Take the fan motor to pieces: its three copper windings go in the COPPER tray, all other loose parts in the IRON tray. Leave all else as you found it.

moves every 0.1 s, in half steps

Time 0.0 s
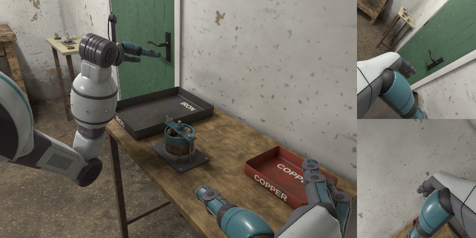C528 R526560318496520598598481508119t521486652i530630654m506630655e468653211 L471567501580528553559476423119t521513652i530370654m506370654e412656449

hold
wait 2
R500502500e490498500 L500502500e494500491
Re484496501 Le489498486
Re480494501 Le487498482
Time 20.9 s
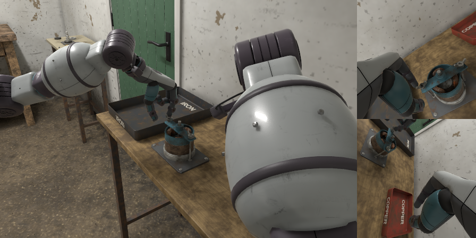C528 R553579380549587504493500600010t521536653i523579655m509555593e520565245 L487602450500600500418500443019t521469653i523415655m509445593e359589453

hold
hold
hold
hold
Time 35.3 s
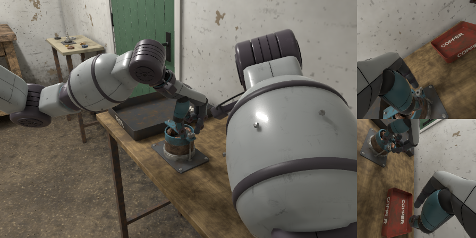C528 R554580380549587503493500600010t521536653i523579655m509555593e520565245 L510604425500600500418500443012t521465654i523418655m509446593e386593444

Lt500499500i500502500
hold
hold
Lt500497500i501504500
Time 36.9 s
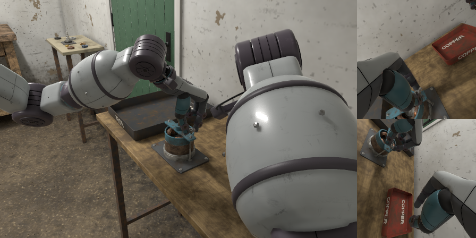C528 R553579380549587503493500600010t521536653i523579655m509555593e520565245 L510600425500600500418500443001t521458653i524427655m509446584e388593444

L500484500m500500496
hold
L500500500m500500497
Lm500499498
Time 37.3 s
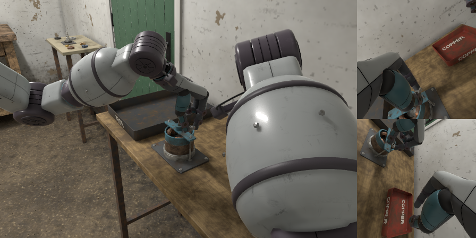C528 R553580380549587503493500600010t521536653i523579655m509555593e520565245 L510599425500600500418500443001t521458653i524427655m509446581e389592445

L496486511497498496500
L489462532492492491500m500498498
L478454560488486486500
L470472588483482481500e431498522
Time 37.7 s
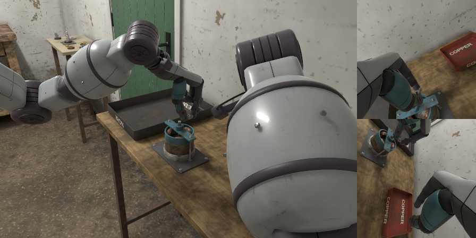C528 R554579379549587504493500600010t521536653i523579655m509555593e520565245 L507592433508600494422503438002t521458653i524427655m509444578e385592447

R498500500500500498500 L465500605480482479500
L461518610480480479500
L463528607482480479500
L465536605482480477500
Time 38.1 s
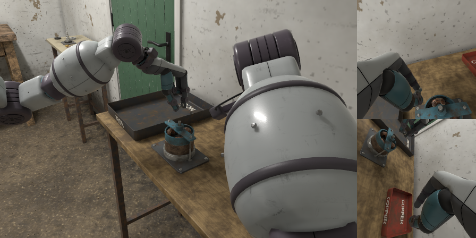C528 R553579380550587504492500600010t521536653i523579655m509555593e520565245 L500595455524595483431504427002t521458653i524427655m509444578e366593448

L464544601482480477500
L464552599482480479500e418514481
L465558595482480479500e429514477
L468564590482480477500e438516470
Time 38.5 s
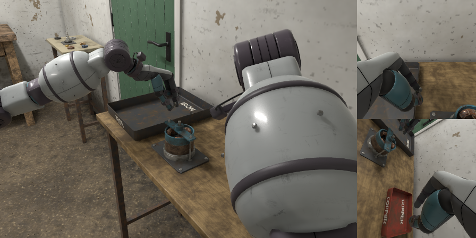C528 R553579380550586504492500600010t521536653i523579655m509555593e520565245 L494605475541587475443503418002t521458653i524427655m509444578e350596445

L471574584482480477500t503487497
L474582575482478479500
L481586554485480480500
L488578528489486484500
